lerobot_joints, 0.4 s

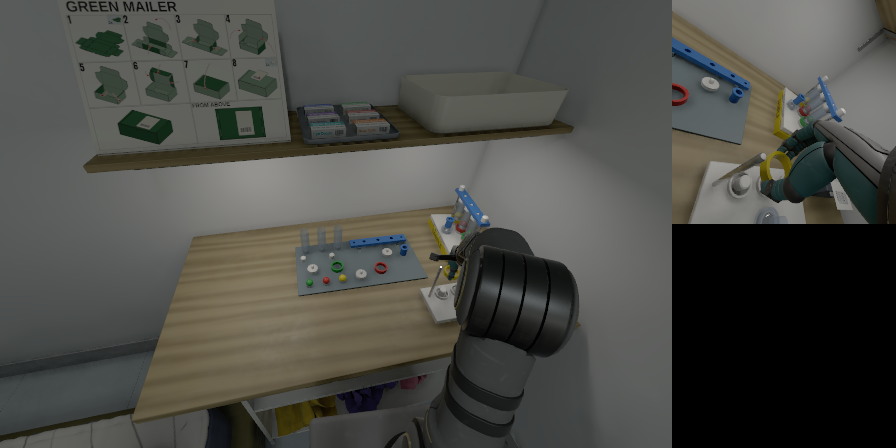R joints 14 16 -18 114 22 15 -20, 469 -227 135, 0 0 -100, 87 -49 0, 36, tips 13 14 104, 18 62 105, 3 63 105. Torso joints 527. Base. Camera 24 150 709, 76 -8 -64, -10 -99 0
{"j1.pos": 14.2, "j2.pos": 15.6, "j3.pos": -18.3, "j4.pos": 114.3, "j5.pos": 21.8, "j6.pos": 14.6, "j7.pos": -20.3, "grip.pos": 44, "thumb_x.pos": 12.6, "thumb_y.pos": 14.0, "thumb_z.pos": 104.5, "index_x.pos": 17.5, "index_y.pos": 61.7, "index_z.pos": 105.4, "middle_x.pos": 2.9, "middle_y.pos": 63.2, "middle_z.pos": 105.5, "t1.pos": 527.0, "forward.pos": 0.0, "left.pos": 0.0, "turn_left.pos": 0.0}

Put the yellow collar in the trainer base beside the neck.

{"j1.pos": 26.2, "j2.pos": 23.0, "j3.pos": -5.2, "j4.pos": 116.3, "j5.pos": 29.3, "j6.pos": 4.2, "j7.pos": -28.5, "grip.pos": 26, "thumb_x.pos": 13.1, "thumb_y.pos": 28.0, "thumb_z.pos": 102.3, "index_x.pos": 17.0, "index_y.pos": 53.1, "index_z.pos": 104.1, "middle_x.pos": 3.3, "middle_y.pos": 57.7, "middle_z.pos": 104.3, "t1.pos": 527.1, "forward.pos": 0.1, "left.pos": 0.1, "turn_left.pos": 0.0}
